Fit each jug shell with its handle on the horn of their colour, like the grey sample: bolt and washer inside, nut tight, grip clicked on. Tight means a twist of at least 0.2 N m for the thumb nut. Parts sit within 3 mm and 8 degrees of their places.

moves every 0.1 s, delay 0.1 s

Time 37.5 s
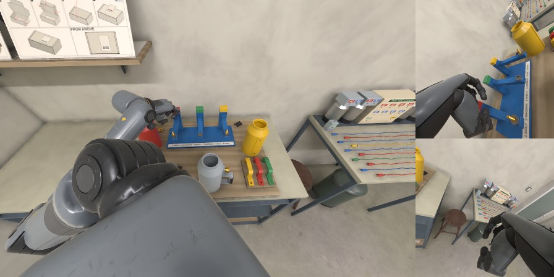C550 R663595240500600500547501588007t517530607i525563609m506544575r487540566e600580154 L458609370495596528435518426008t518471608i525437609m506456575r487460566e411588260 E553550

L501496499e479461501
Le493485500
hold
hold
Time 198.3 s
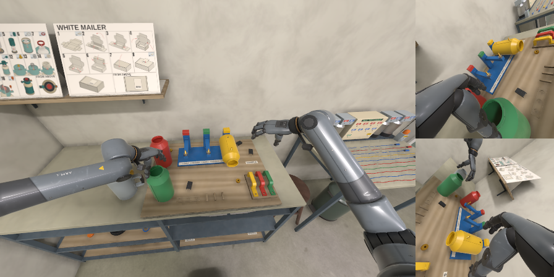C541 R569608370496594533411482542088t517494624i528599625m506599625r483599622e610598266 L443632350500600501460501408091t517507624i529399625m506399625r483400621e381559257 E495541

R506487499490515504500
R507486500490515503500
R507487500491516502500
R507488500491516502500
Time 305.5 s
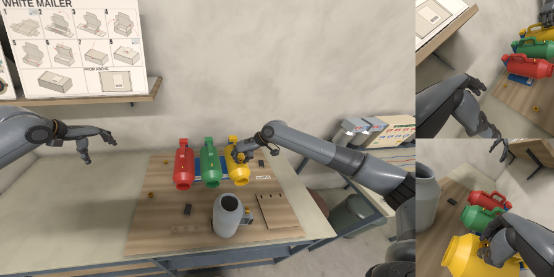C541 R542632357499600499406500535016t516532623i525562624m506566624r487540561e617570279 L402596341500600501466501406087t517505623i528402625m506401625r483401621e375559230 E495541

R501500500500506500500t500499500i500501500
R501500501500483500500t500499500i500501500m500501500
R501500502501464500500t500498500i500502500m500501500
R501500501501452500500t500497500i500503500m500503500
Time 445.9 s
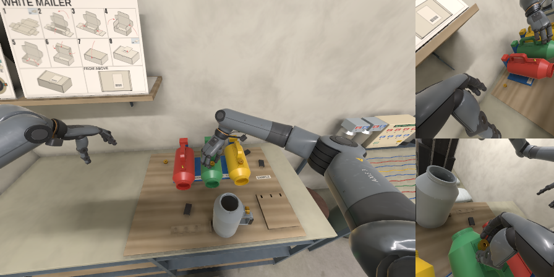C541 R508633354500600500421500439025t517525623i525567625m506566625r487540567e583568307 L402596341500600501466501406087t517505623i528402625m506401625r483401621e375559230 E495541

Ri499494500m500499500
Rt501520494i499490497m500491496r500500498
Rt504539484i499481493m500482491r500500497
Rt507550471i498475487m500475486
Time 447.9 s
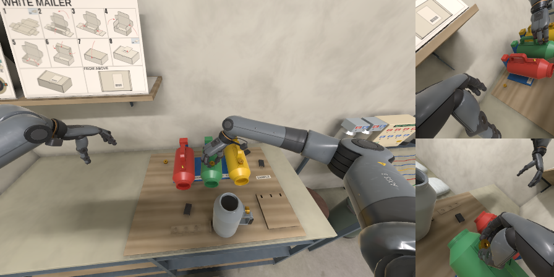C541 R508633354500600499403500476016t514531622i525562624m506565624r486543556e593566303 L402595341500600502466501406087t517505623i528402625m506401625r483401621e375559230 E495541

R500499503
R500499503501501500500
hold
Rt505535483m500478489
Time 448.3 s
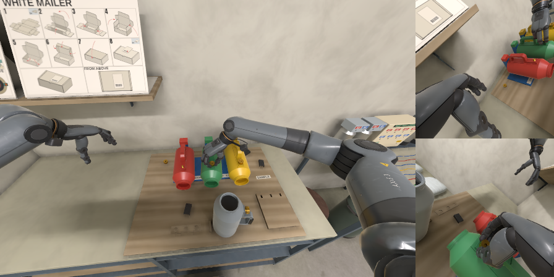C541 R508633354499600500403499477014t520532622i525560624m506564624r486543556e594566303 L402595341500600502466502406087t517505623i528402625m506401625r483401621e375559230 E495541

Rt502519493i499491497m500488495
Rt500499500i500500501m500499500
Ri500501500m500501500
Rt500499500i500501500m500501500
Rt500499500i500502499m500502500
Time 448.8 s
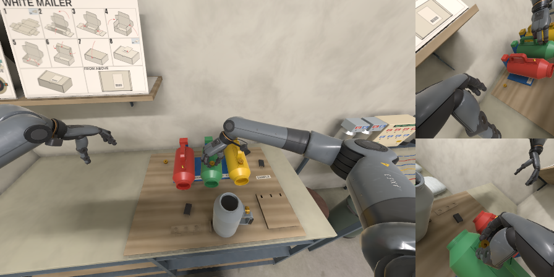C541 R508633354499600500403499478019t519529623i525563624m506566625r486543556e594566303 L402595341500600502466502406087t517505623i528402625m506401625r483401621e375559230 E495541

Rt500498500m500502500
Rt499494500i501506500m500505500r500498504
R500500501t498494501i501507501m500504500r500497506
Rt498496501i501507501m500502500r500498507
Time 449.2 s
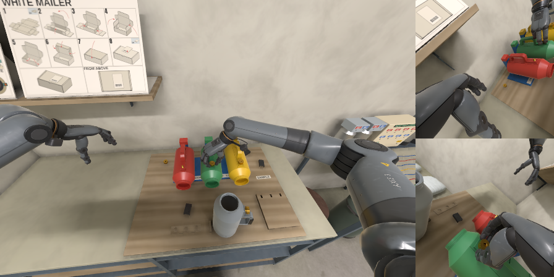C541 R508633354499600500402499478027t519525623i525567624m506570625r487542558e594566302 L402595341500600501466501406087t517505623i528402625m506401625r483401621e375559230 E495541

Ri500502500r500499506
Rr500500504
Rr500500503
hold
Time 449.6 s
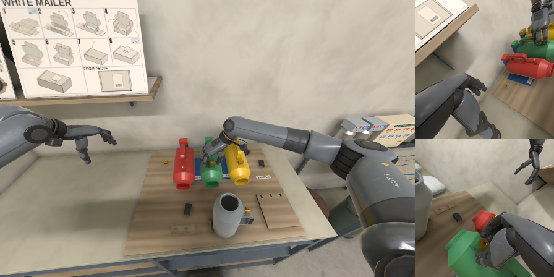C541 R508633354499600500402499478032t517523624i526571624m506571625r487540566e594566302 L402595341500600501466501406087t517505623i528402625m506401625r483401621e375559230 E495541

hold
R500497500
R500493500
R501487500
R501484500
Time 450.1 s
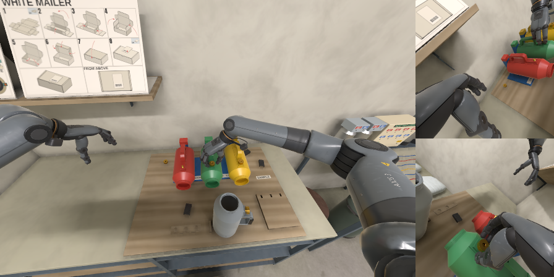C541 R508631354499600500403499478032t517523624i526571624m506571625r487540567e594565302 L402595341500600501466501406087t517505623i528402625m506401625r483401621e375559230 E495541

R501486500
R501491500
R500495500
hold
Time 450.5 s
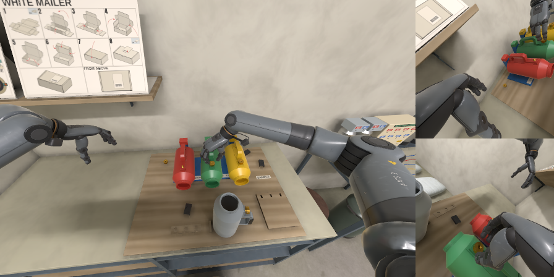C541 R508626355499600500402499478032t517523624i526571624m506571625r487540567e595563302 L402595341500600501466501406087t517505623i528402625m506401625r483401621e375559230 E495541

hold
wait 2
Lt500502500i500498500m500498500r501507500
Lt500505499i501495499m500496499r503535492
Lt500506499i501493499m500493500r504554470
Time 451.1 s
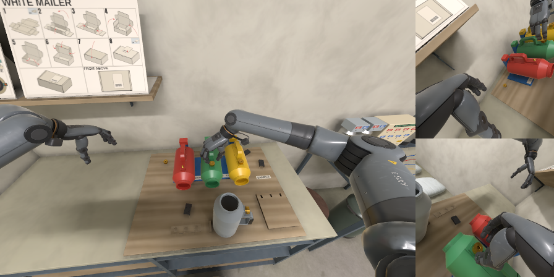C541 R508626355499600500403499478032t517523624i526571624m506571625r487540567e595563302 L402595341500600501466501406090t517506623i528400625m506401625r483406621e375559230 E495541

Lt500506499m500493500r503547454
Lr501523456
hold
Lr500501490
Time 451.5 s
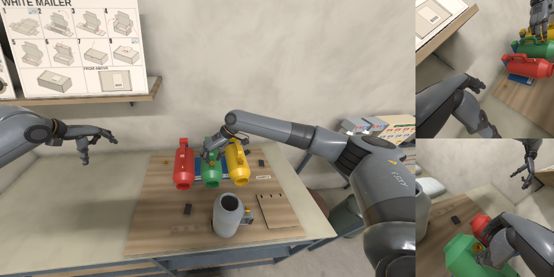C541 R508626355499600500403499478032t517523624i526571624m506571625r487540567e595563302 L402595341500600501466501406096t517513622i529394623m506393625r487460573e375559230 E495541

Lr500500496
R502498500500501500500 L502502502t500495502i499510502m500506500
R505493501500502500500 L504505506t500489502i499515501m500511500
R512487503500506500500 L508511512500499500500i499514501m500511500
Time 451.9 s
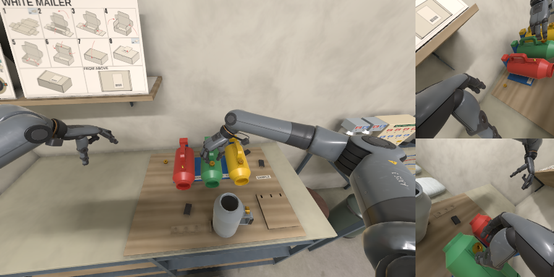C541 R509625355499600500402499479032t517523624i526571624m506571625r487540567e596563302 L402596341500600501466501406096t517511622i528400625m506396625r487460567e375560231 E495541

R519482504500510500500 L513518520t500488501i499510500m500511500
R527480506500514500500e522482486 L518526526500499500500t500492500i499511500m500511500
R532480507500517500500 L521532529500498500500i499510500m500512500
R535481507499518500500 L522536530t500496499i499510500m500512500
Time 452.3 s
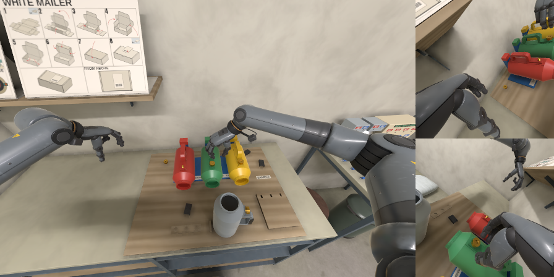C541 R518617357500600500400500495032t517523624i526571624m506571625r487540567e605556296 L408605350500600501468501405067t517497625i527416625m506411625r487460567e378569242 E495541

R535482506499518500500 L522538530501498500500t500491500i500505500m500512500
R535482507500518500500 L521539530t500490500i500505500m500507500
R535483507500519500500 L521539529501498500500t500491500i500504500m500506500
R535484507500519500500 L520539528t500491500
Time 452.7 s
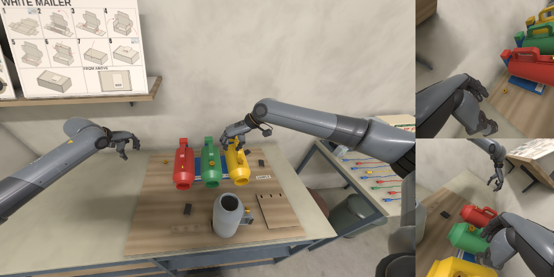C541 R533609360499600500403499523032t517523624i526571624m506571625r487540567e614550287 L418621364500600500470501405048t517488624i526424625m506424625r487460567e385581255 E495541

R535485507500518500500 L520540528501498500500t500496499i500505499m500504499
R535486507500518500500 L519541528t501479495i499512497m500512496r500500498
R535486507500518500500e510484481 L519541528501498500500t500497500i500500499m500501500r500501500
R535487507500518500500 L519541528t501489498i500503499m500504499r500500499
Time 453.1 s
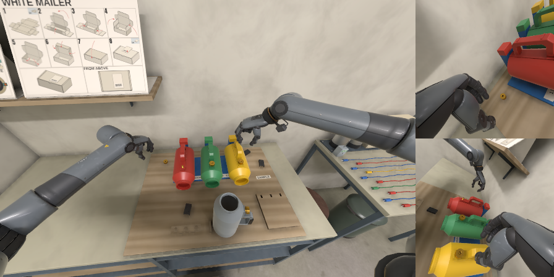C541 R548603363499600500413499549032t517523624i526571624m506571625r487540567e620544278 L426638376500600501472501404025t517474622i525433623m506432623r487459566e397590267 E495541

R535488507500519500500 L519542527500498500500t499507502i501493502m500494502r500500501
R535491507499519500500 L517541525i500496501
R535491507500518500500 L515537522
R534493507500517499500 L511530517501499500500t500503500
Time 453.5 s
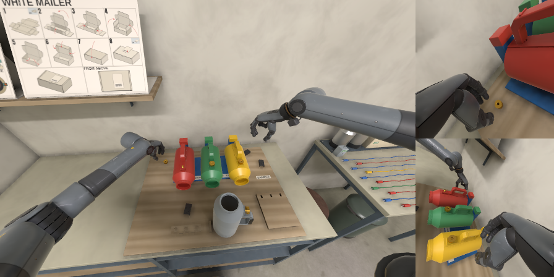C541 R564598367499600500430500571032t517523624i526571624m506571625r487540567e623540270 L435656387500600500474500404034t517478624i526427625m506428624r487460566e411594278 E495541

R530496505500516499500 L506521510
R523498504500513500500 L502512505501499500500
R515500502500509500500 L500505502
R509501501500505499500
